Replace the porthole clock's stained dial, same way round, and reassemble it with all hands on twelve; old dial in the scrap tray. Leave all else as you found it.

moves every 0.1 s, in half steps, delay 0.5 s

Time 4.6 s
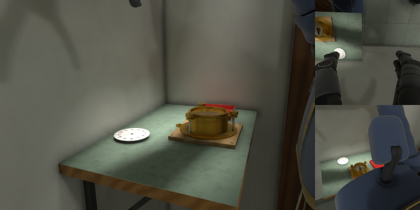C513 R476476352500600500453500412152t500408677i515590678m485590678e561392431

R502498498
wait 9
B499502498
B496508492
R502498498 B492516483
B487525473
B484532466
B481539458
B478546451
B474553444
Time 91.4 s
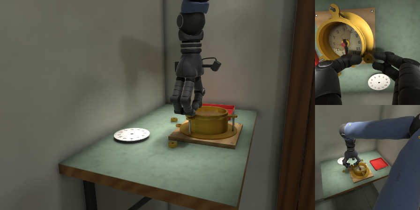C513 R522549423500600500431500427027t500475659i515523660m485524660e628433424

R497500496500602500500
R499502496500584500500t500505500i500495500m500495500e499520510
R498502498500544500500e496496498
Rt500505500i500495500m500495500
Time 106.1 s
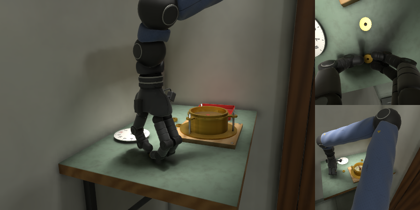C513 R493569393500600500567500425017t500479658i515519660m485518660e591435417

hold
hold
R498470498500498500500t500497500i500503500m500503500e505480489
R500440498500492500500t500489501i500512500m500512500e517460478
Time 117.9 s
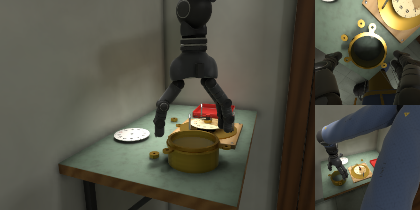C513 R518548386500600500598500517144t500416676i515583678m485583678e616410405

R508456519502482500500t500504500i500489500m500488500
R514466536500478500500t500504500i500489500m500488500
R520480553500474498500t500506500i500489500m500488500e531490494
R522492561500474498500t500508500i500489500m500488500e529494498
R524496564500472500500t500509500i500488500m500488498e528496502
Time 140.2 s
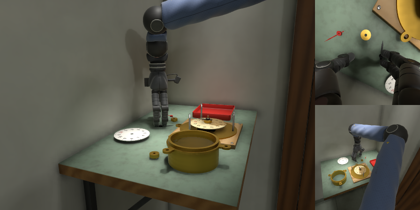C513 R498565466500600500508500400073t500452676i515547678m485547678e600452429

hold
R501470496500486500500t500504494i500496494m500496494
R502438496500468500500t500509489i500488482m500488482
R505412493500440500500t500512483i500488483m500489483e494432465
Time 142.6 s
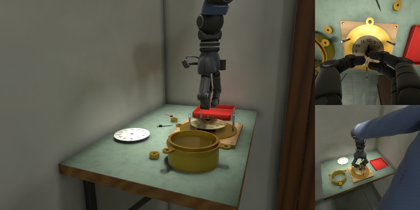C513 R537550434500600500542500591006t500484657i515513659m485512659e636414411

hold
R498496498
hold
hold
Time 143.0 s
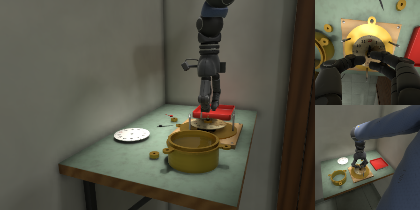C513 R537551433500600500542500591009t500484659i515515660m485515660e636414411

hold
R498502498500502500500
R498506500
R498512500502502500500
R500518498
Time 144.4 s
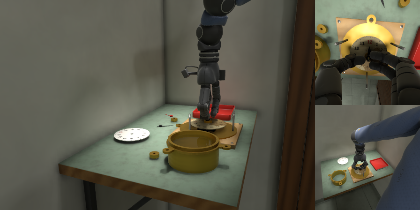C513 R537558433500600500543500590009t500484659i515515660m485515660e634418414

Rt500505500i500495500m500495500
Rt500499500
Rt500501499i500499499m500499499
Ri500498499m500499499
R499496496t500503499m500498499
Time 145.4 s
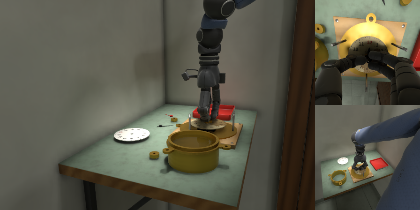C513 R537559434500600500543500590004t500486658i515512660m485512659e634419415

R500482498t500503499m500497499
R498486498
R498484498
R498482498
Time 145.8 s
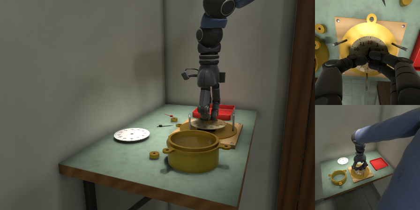C513 R537557433500600500543500590002t500487658i515512661m485512661e635418414

R498474498
R498470498
R500478498
R500490498
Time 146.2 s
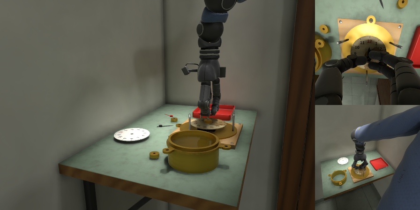C513 R537554433500600500543500590002t500488658i515512661m485512661e636416413

hold
hold
hold
R497468496500514500500e501488490
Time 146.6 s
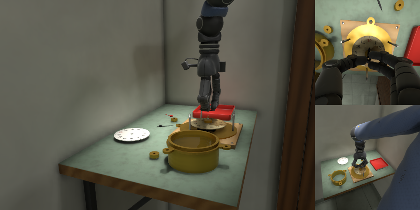C513 R537549433500600500543500590002t500488658i515512661m485512661e637414411

R491444491500530498500e504486486
R464448465500550498500e486504502
R433470441500570500500e458520515
R416488429500580500500e437522516
R418496429500582500500e433524516
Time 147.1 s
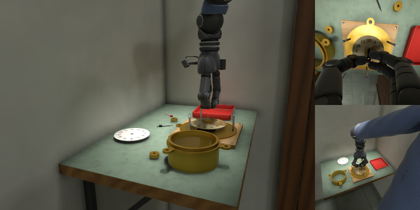C513 R537548433500600500544500590002t500488658i515512661m485512661e637413410

R426498432500584500500e438526514
R430498435500586502500e438528514
R429498437500586502500e436528512
R427498436500588502500e432530510
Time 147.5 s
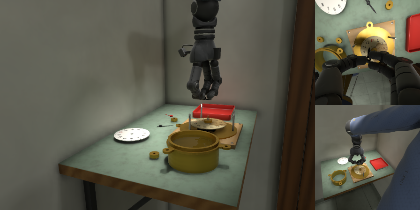C513 R528539425500600500576500565002t500488658i515512661m485512661e630414411

R427498438500588500500e431530507
R429498439500588500500e429532505
R427498436500590500500t500503497i500498499e427532501
R426502432500592500500e424534498
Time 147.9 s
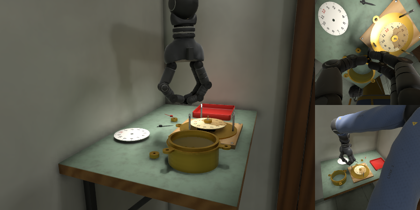C513 R512539412500600500600500510002t500488658i515512661m485512661e617419413

R424502432500592502500e420534494
R427514436500592502500
R453552458500590500500
R478596479500590500500e455586535
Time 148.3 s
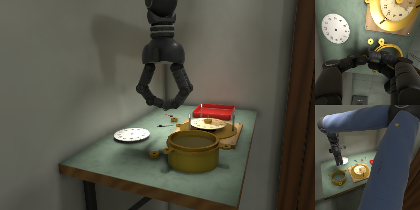C513 R497539399500600500586500448002t500488658i515512661m485512661e601425413

R495612495500578502500e473558523
R500604498500564502500e481530508
R501574496500538502500e485524506
R501550496
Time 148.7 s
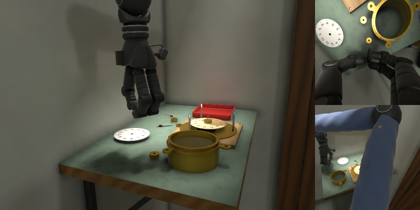C513 R482542386500600500535500406002t500488657i515512661m485512661e585434413

R500528500
R502516500
R500506500
hold
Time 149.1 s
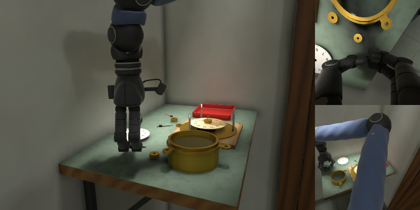C513 R481564385501600500484500401002t500488657i515512661m485512661e580443416

hold
hold
R500498500t500502499i500499500m500498499
R502498502t500501500i500499500m500499500
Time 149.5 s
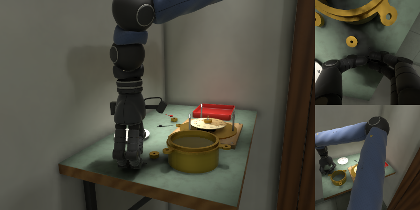C513 R481570385500600499481499402002t500488657i515512661m485512661e579446417

R501498504t500498500i500501500m500501500
R501498504t500499500
R499498504t500498500i500502500m500502500
R499498504t500499500i500501500m500501500
R501498506t500492500i500509499m500509499
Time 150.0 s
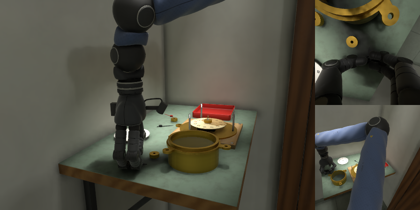C513 R481570385500600499481499402002t500488657i515512661m485512661e580446418

R501498506t500496500i500506499m500506499
R501498504t500490501i500513499m500513499
R500498502t500496501i500507499m500507499
R499498504t500491501i500511499m500511499
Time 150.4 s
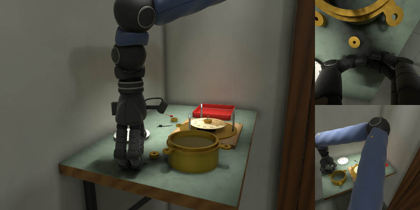C513 R481570387500600499481499402005t500486657i515514661m485514661e580446418

R501498504t500496501i500506500m500507500
R501498504t500493501i500509500m500509500
R501498504t500495500i500507500m500507500
R499498504t500494500i500508500m500508500
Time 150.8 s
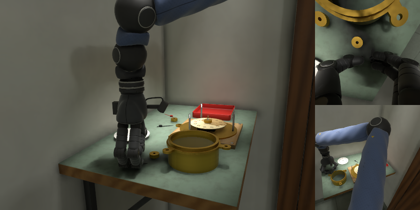C513 R481570388500600499481499402025t500477658i515525660m485525660e581446418

R499498504t500494500i500507500m500506500
R501496504t500495502i500506502m500505502
R501494504t500497501i500504503m500504503
R501490504t500497503i500504506m500504506
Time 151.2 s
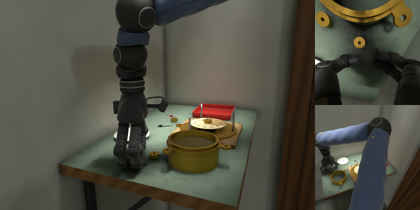C513 R482570390500600499481499402042t500470659i515534659m485535659e581446419

R499488504t500497503i500503507m500503507
R499486504t500495507i500503509m500501508
R501486504t500497505i500497504m500497504
R501486504t500494509i500499507m500499506
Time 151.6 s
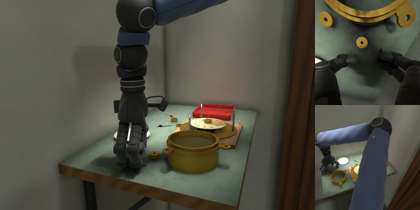C513 R482570391500600499481499402055t500464660i515542661m485542661e582446419

R501488506t500497504i500498503m500499503
R499488506t500495507i500503507m500503507
R499490504
R500492502t500497504
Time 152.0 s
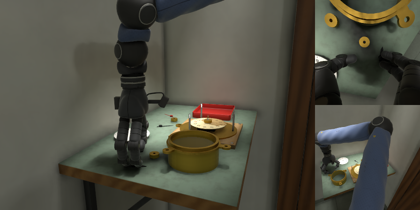C513 R482567392500600499481499402063t500459667i515545670m485544670e583445419

R500494500
R500490498i500499500
R500488498
hold
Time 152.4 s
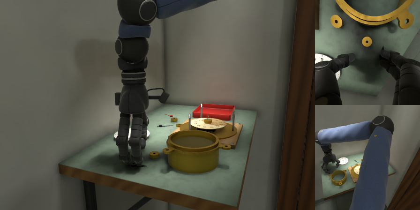C513 R482565394500600499482499402072t500453675i515547678m485547677e584444419

hold
R498498498
hold
R500494498502502500500t500504494i500496494m500496494
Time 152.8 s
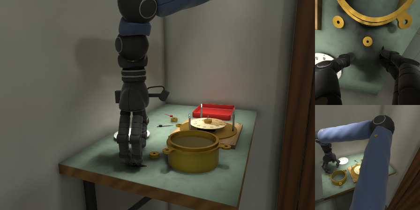C513 R483564394500600499481499402072t500452676i515547678m485547678e585443418

R511474505502508500500t500509489i500488482m500488482e514484498
R524452517500518500500t500512484i500489484m500488484e534474500
R546432532500546500500t500511487i500490489m500490489e561472510
R567428545500574500500t500507493i500490497m500490497e580456504
R582442557500592500500i500490499m500494499e592462510
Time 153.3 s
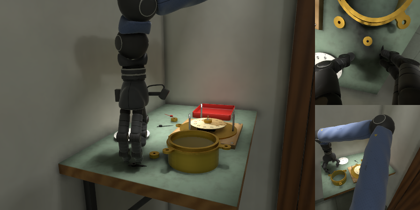C513 R483563394500600500481500402069t500453675i515545677m485545676e585442418

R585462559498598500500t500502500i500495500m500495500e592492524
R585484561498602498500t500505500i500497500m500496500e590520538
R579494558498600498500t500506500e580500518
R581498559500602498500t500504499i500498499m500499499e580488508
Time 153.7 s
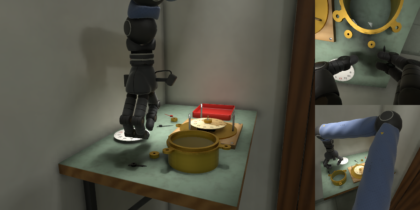C513 R492551401499600500451500413040t500468659i515530660m485530660e597435419

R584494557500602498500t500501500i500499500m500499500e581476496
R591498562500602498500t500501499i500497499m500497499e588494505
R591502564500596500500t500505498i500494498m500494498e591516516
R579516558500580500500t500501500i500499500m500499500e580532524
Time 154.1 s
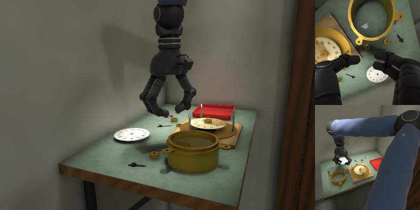C513 R510547413500600499405499467029t500472658i515524660m485524660e617434423

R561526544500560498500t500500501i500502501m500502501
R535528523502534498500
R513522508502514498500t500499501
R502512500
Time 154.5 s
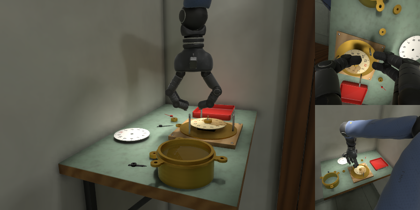C513 R528546427500600500408500539023t500475657i515521659m485521659e636432424

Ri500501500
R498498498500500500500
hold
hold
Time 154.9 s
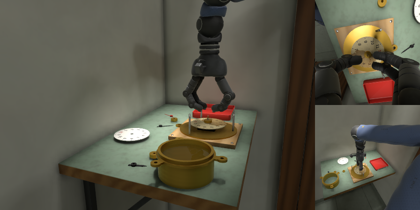C513 R538553433500600500423500564025t500475658i515523660m485523660e644438428

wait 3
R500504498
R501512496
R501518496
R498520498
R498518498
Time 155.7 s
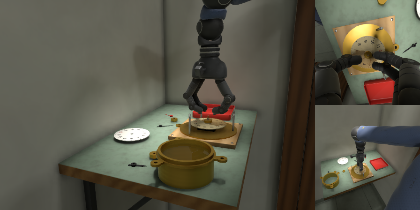C513 R538553433500600500423500564026t500475659i515524660m485523660e644438428

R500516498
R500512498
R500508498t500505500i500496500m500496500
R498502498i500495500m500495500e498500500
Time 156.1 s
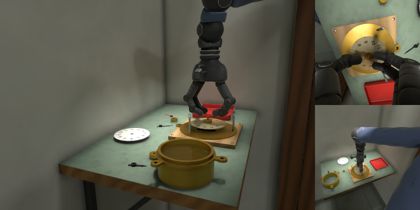C513 R538556433500600500423500564026t500475659i515524660m485523660e643440429

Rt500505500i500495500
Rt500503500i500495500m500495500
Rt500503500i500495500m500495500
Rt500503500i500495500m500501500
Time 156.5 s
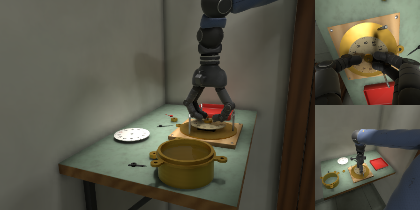C513 R538560433500600500423500564026t500475659i515523660m485523660e643442430

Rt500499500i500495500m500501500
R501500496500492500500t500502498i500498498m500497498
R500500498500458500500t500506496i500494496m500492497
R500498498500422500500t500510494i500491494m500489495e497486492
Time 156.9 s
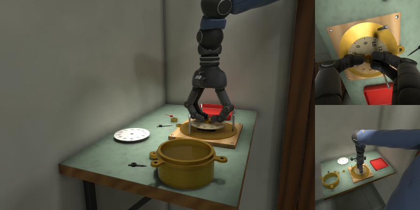C513 R538560433500600500423500564015t500481659i515517660m485518660e643442430

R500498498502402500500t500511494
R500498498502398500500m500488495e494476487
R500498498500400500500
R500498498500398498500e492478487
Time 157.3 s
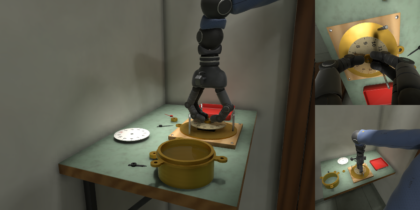C513 R538560433500600500420500560013t500482658i515515660m485519660e643441430

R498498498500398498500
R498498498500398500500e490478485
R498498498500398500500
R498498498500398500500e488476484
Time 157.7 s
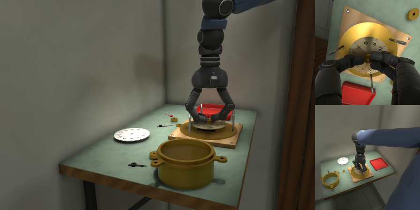C513 R538560434500600500400500495013t500482658i515515660m485518660e642436427

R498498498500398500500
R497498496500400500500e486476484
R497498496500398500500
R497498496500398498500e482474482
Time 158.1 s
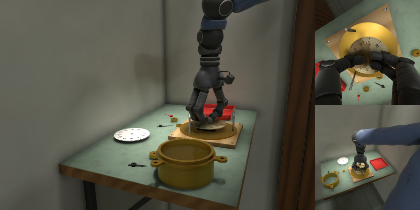C513 R538560434500600500436500423012t500481658i515515660m485518660e640431423

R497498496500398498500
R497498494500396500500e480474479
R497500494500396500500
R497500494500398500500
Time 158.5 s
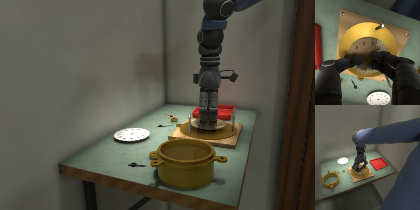C513 R538560434500600500494500400012t500481658i515514660m485518660e638425420

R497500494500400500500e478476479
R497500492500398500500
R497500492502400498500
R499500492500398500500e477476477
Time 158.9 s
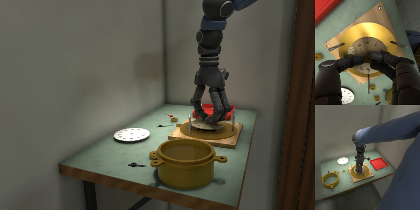C513 R538560435500600500563500423012t500481658i515514660m485518660e634419415

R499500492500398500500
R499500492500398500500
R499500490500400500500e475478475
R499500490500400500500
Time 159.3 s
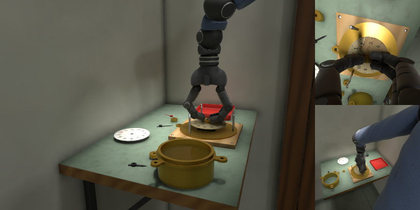C513 R537560435500600500599500485012t500481658i515514660m485518660e630413410

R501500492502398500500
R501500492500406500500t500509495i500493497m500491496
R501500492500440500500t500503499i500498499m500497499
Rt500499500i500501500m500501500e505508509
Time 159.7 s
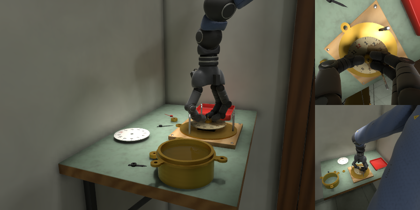C513 R537560434500600500583500555013t500481658i515515660m485518660e625408404

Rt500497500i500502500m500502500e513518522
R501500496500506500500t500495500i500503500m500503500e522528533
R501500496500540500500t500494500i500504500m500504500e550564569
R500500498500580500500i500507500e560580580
